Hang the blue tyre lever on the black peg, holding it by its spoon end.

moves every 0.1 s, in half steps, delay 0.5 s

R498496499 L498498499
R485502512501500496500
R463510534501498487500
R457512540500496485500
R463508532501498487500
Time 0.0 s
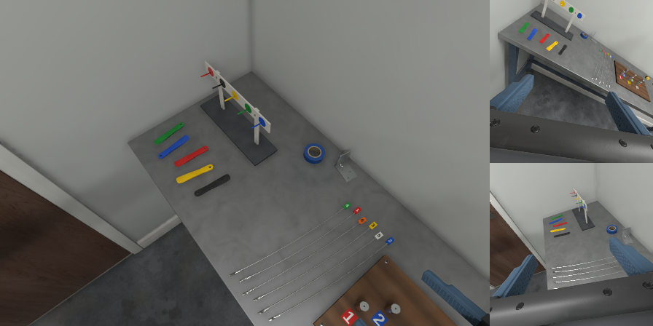C561 R548610260454538580587501549110e612664122 L388625270573546551567472431110e254670198

R471506524501498489500e519416511 L497498497
R476506521501498489500e510446524
R478506520501498489500e496510549
R474510525501498487500e485556576
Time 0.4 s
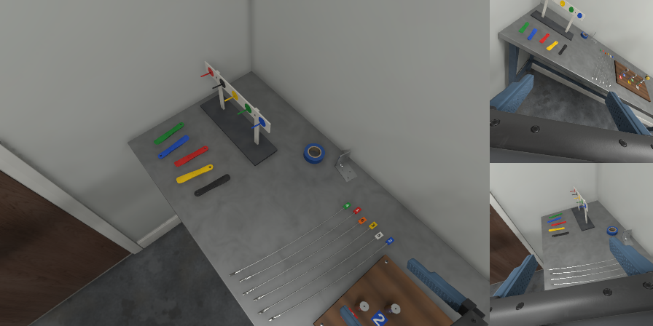C561 R543612265456541580586496550110e614657124 L388625270572546551567472431110e254670198

R464514536499496482500e470588609
R456516545500494477500e462584624
R449516550499492473500e463552621
R442518554500490467500
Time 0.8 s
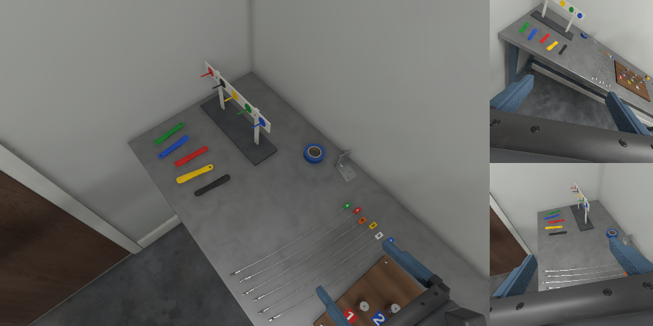C561 R537614271458544579585488551110e618641127 L388625270572546551567472431110e254670198

R433520561499488463500
R434524563498488461500 L497496497
R434526565497486457494
R438526564495484458500
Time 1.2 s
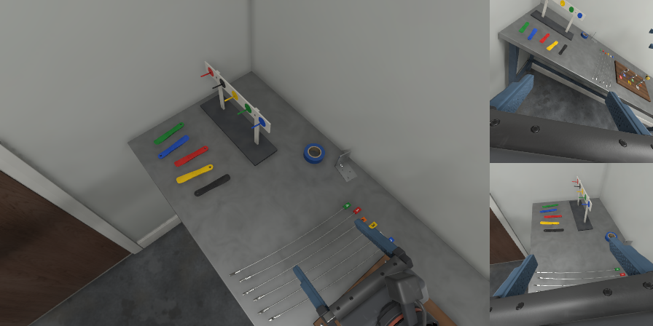C561 R530619281462550578580476554110e613655147 L388625271572546551567472431110e254670198

R439522559494482460488
R441522559494482460500
R444524556494480460493
R444526556492478461500
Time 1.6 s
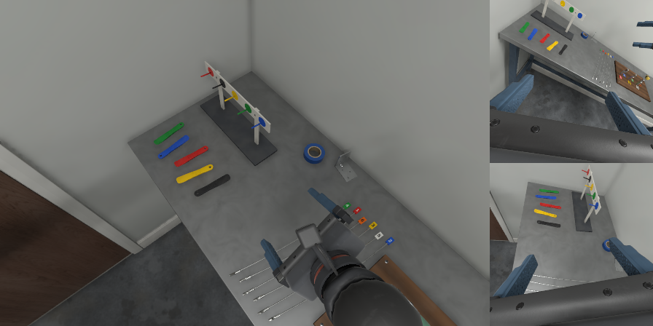C561 R515624295471561574565455562110e604659173 L388625270572546551567472431110e254670198

R446524555490480463494 L501498498
R446522555489480464500
R445524558487476464493
R444524556487476466500
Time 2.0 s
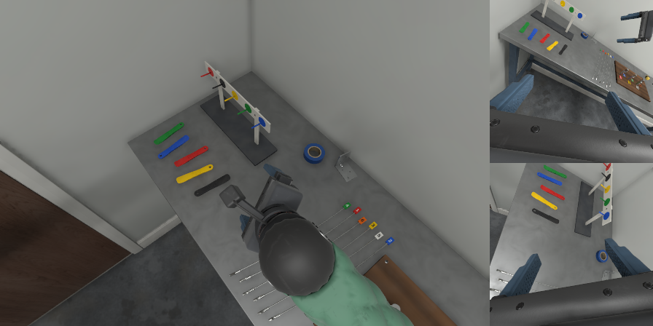C561 R502630309482572567539442572091e593656197 L388625270572546551567472431110e254670198

R444526556487476466494
R444526556485474467500
R445528558483474467493
R441528561482474470500e410474567
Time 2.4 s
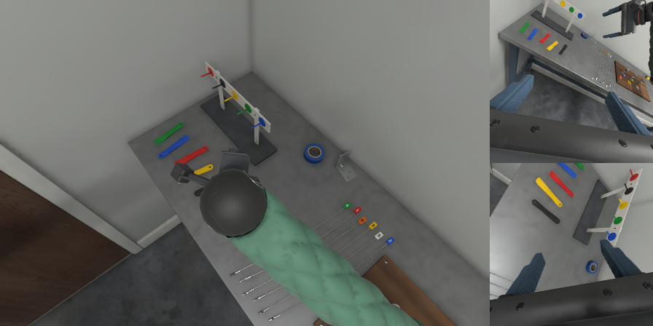C561 R489636322494581559509442581078e580650216 L388625271572546551567472431110e254670198

R439530561482474472494e403476564
R437532562483474473500e398472561
R440534563481474474493e393474557
R439536561482476478500
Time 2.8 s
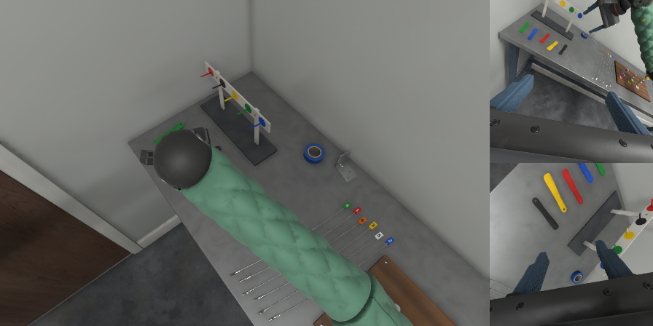C561 R476643336505587549478453586065e565643231 L388625271572546551567472431110e254670198

R437538562482478480494
R441542561485480483500
R443546558488482487500
R446554555489486490500
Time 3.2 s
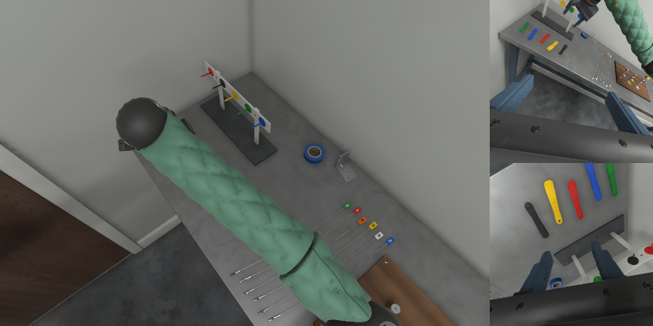C561 R462651350516591538452474584052e545635245 L388625271572546551567472431110e254670198

R452556547494492493500
R469552531
R483544515500498500497
R497524505501500502497
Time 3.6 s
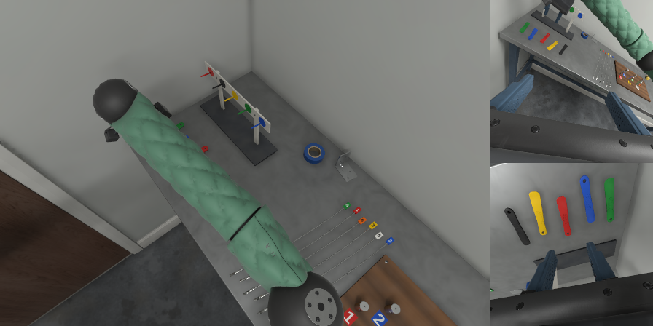C561 R449661364525593528436494577046e522630255 L387625271572546551567472431110e254670198

hold
hold
hold
R499498498
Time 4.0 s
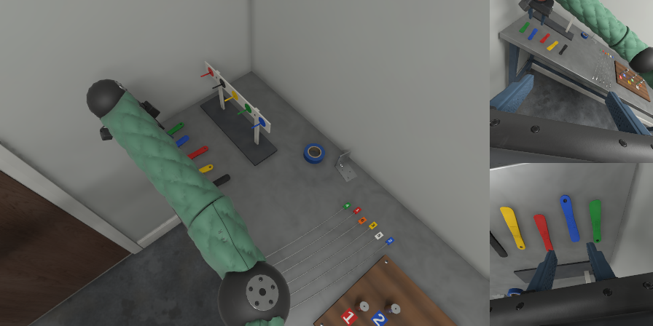C561 R440673374528593525432501574046e502630259 L387625271573546551567472431110e254670198

hold
hold
hold
hold
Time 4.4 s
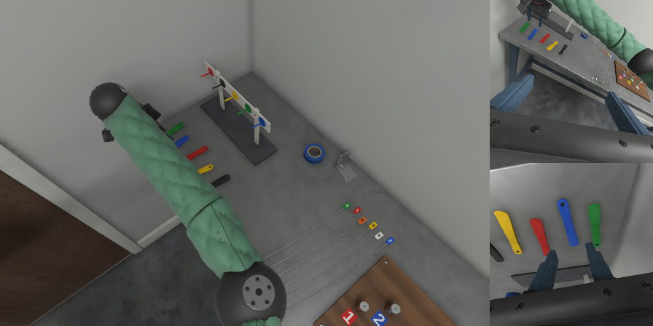C561 R439675374528593525432500574043e501631259 L387625270572546551567472431110e254670198

hold
R503494495
R505492495
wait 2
R510512506
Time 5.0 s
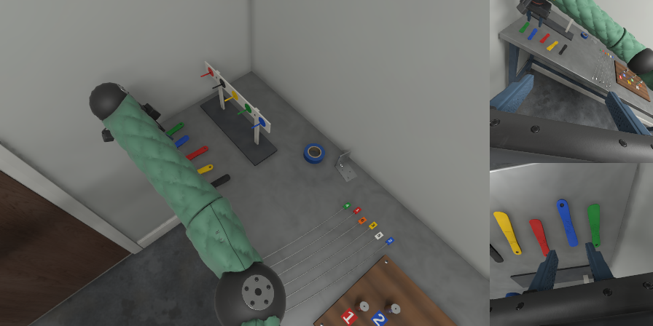C561 R439675374528593525432500574043e501631259 L388625270573546551567472431110e254670198

R520528515
R526538520e469522500
R528540520e467526500
R525540518
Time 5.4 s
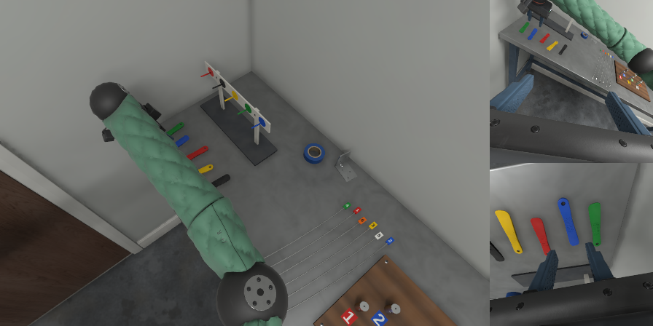C561 R440675374528593525432500574043e501631259 L388625270573546551567472431110e254670198

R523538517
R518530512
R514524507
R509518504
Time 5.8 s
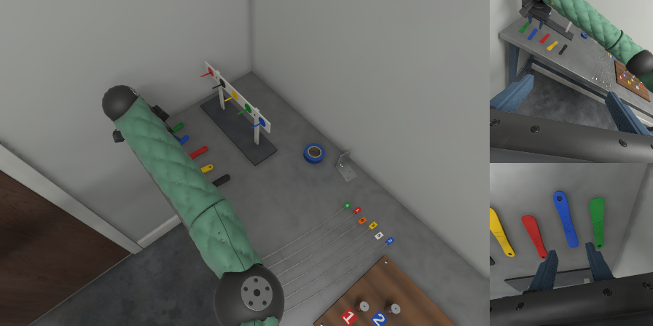C561 R444682378528593525432500574043e500634259 L388625271573546551567472431110e254670198

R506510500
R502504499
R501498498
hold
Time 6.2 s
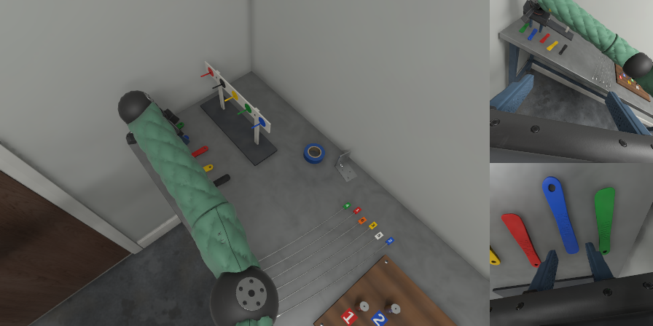C561 R448690382528593525432500574043e498637258 L387625270573546551567472431110e254670198

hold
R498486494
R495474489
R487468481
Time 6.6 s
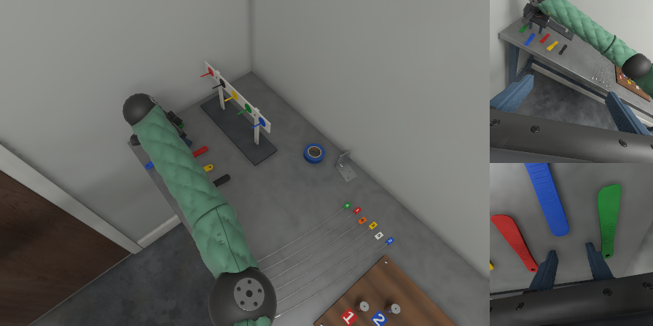C561 R449693383528593525432500574043e497639258 L388625270573546551567472431110e254670198

R478472471
R470486464
R470502464500502500500
R476516471
R487522483
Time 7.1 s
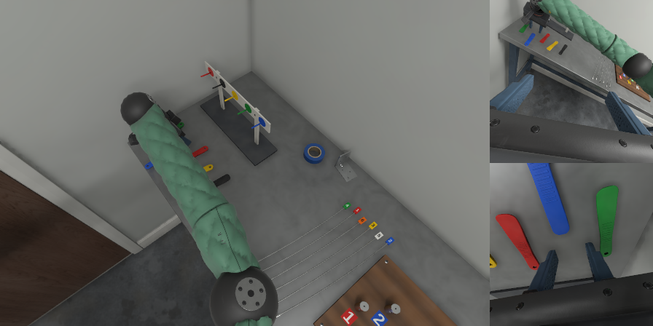C561 R448690382528593525432500574043e498638258 L388625271573546551567472431110e254670198

R498520492
R503514497
hold
hold
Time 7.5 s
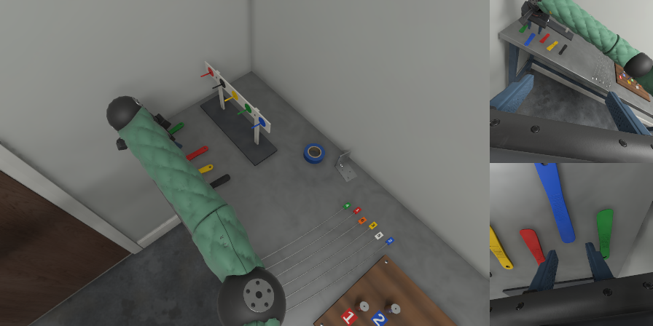C561 R442688375528593525433500574043e501638258 L388625270573546551567472431110e254670198

hold
R501498498500500500460
R501498498500500500460
R501496498500500500460
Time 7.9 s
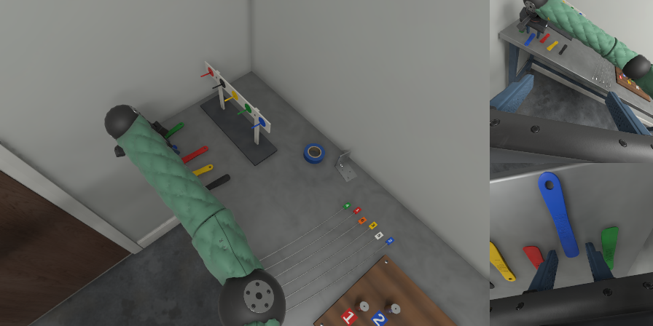C561 R440693373528593525433500574043e501640257 L388625271573546551567472431110e254670198

R501496498500500500463
hold
hold
R505488495
R510470489e492500502
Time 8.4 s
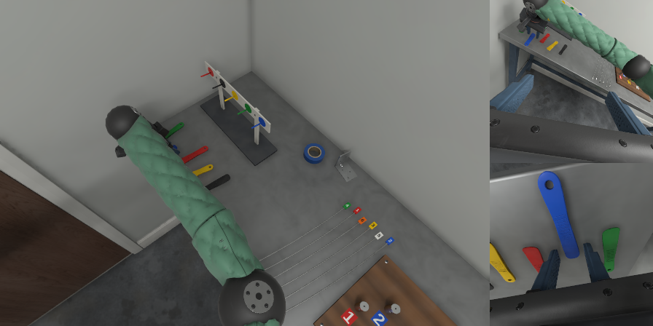C561 R440693373528593525433500574026e501641257 L387625270573546551567472431110e254670198

R513458488504510501500
R518460491513528503500
R519464495520540505500
R518468497522548507500
R516470500525550508500
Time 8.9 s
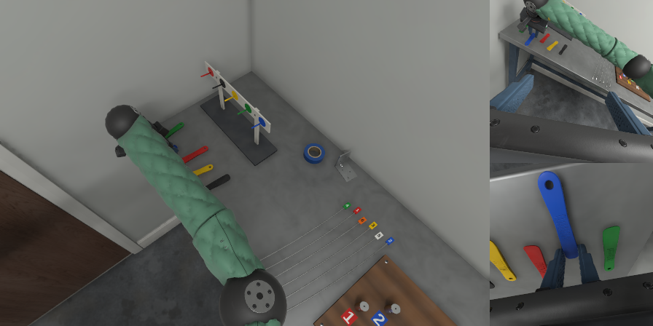C561 R441692373528593525433500574021e502640257 L387625271573546551567472431110e254670198

R518472499527550508500
R519472501527548508500e484510502
R517474502527546508500
R517476502529548509500e485494506
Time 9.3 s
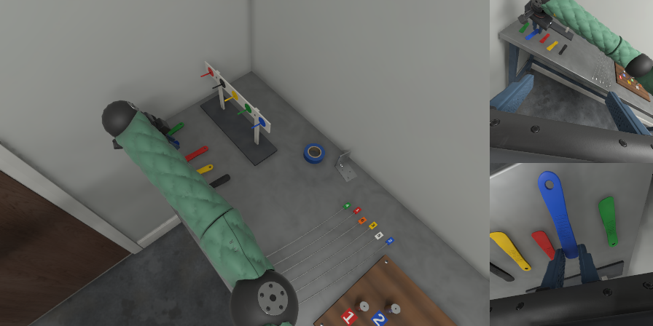C561 R444684372532591528452490587021e506639257 L388625270573546551567472431110e254670198

R517478504529546509500e491482504
R516476504530546511500e487484505
R516478504530544511500e487482505
R516478506532544510500e486486504
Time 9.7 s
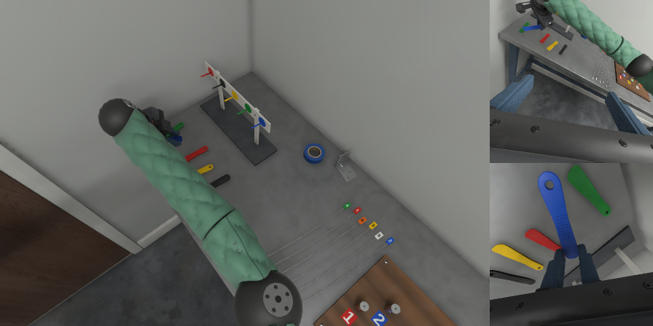C561 R448678373538587533488469594021e508639257 L388625270573546551567472431110e254670198

R514478507532544512500e485484504
R514480507533542514500e487478505
R516478506534540512500e487478505
R517480508535542514500e485480504
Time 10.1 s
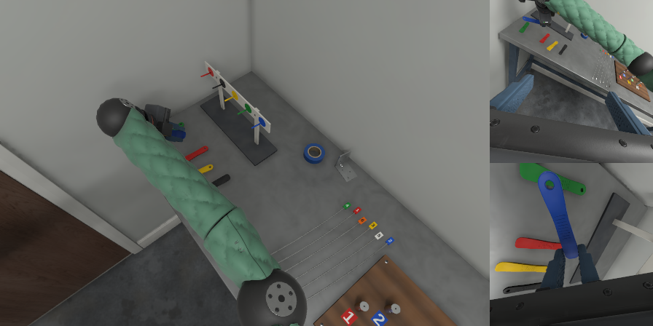C561 R451674374544582537524450583021e509637257 L388625270573546551567472431110e254670198

R515482511535542516500e477490506
R513480511535540516500e477482506
R513482509537538515500e479488506
R515480511539538515500e477488506
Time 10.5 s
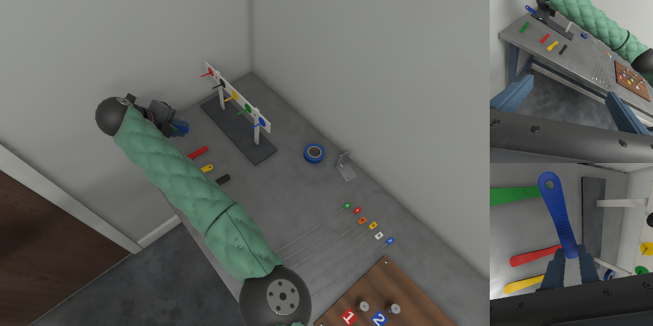C561 R454670376550576541552436556021e511631257 L387625271573546551567472431110e254670198

R516484512537536515500e476488504
R512482515537536517500e469494506
R510484516539534517500e467494507
R511484518540534519500e465496507
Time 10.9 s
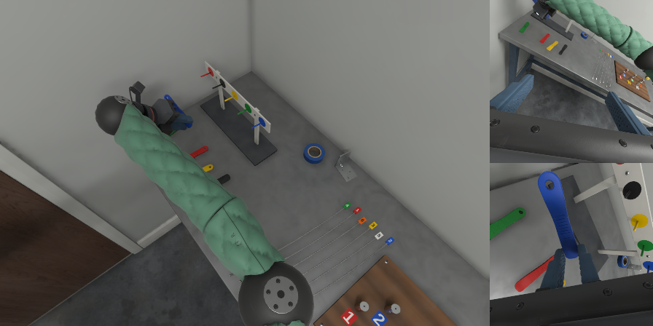C561 R457666379555570545572433518021e511626258 L388625271573546551567472431110e254670198

R511484518540534519500e462492506
R509486520542532518500e457496509
R508486523542530518500e454492508
R505488528542530520500e444496508
